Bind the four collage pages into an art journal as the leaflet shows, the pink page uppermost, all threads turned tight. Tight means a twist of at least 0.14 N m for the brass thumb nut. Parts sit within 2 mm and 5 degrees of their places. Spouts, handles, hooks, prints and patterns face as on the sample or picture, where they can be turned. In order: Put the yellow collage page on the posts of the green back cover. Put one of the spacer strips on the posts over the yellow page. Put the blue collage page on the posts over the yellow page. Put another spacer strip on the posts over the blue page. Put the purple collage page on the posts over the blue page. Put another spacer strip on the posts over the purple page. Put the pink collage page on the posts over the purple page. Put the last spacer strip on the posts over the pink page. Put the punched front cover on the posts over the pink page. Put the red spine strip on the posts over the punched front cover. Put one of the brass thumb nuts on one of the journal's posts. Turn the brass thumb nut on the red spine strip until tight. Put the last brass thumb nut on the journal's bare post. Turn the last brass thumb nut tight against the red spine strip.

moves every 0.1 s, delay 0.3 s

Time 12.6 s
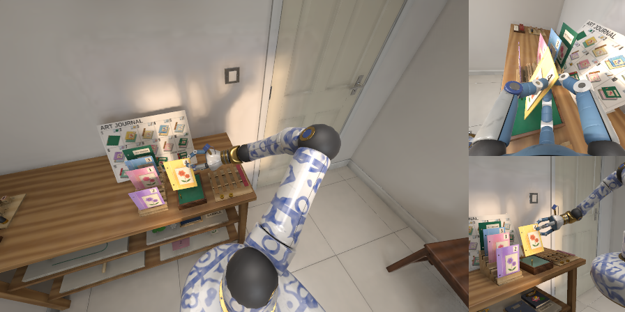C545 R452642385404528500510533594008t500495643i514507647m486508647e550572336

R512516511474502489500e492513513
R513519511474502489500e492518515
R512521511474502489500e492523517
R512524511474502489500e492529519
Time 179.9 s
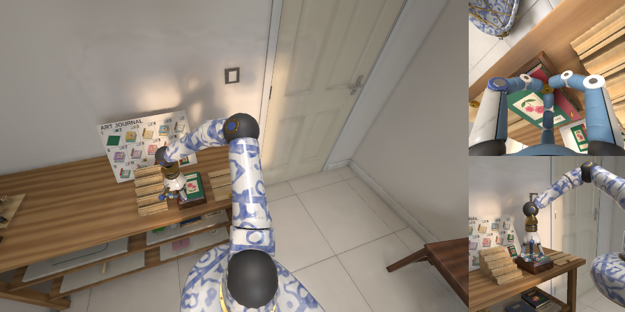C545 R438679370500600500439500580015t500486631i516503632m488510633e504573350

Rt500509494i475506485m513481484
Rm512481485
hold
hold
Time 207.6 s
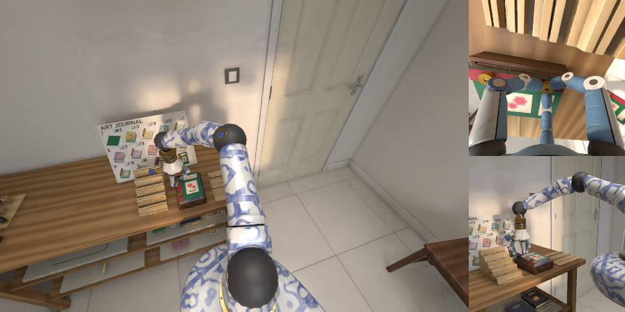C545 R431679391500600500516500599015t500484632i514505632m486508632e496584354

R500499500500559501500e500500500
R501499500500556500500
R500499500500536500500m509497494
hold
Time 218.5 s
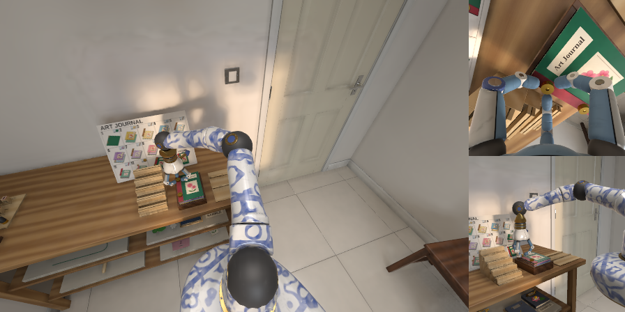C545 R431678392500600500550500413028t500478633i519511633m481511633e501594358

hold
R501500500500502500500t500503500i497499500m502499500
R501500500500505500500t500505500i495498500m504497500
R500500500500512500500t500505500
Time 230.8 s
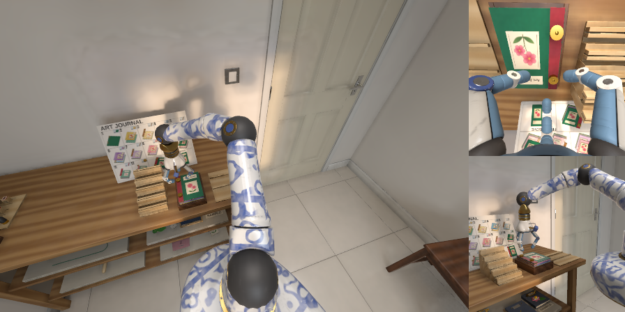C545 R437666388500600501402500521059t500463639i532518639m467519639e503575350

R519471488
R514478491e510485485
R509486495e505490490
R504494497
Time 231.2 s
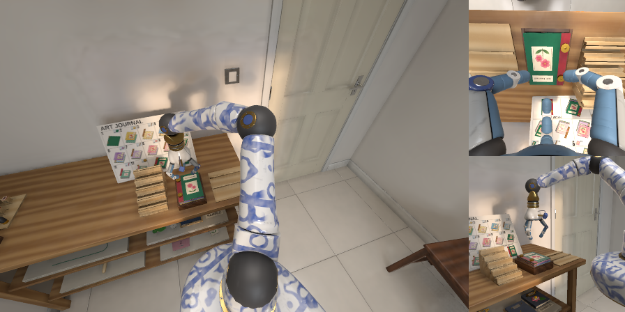C545 R447651382500600501402500521059t500463639i532518639m467519639e514563343

hold
hold
hold
hold
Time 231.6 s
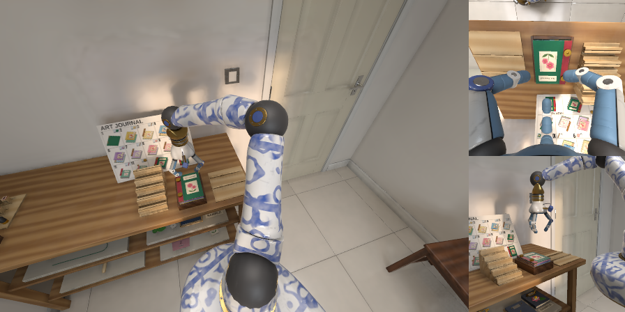C545 R451644379500600501402500521059t500463639i532518639m467519639e517558338

hold
hold
hold
hold
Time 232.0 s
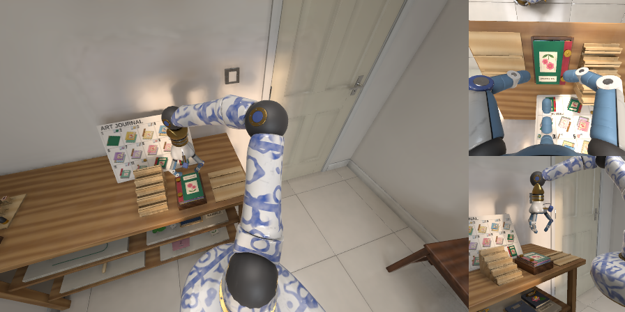C545 R451644379500600500402500521059t500463639i532518639m467519639e517558338

hold
hold
hold
hold
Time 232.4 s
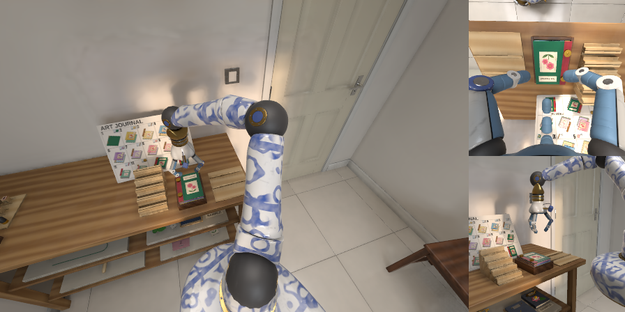C545 R451644379500600500402500521059t500463639i532518639m467519639e517558338

done
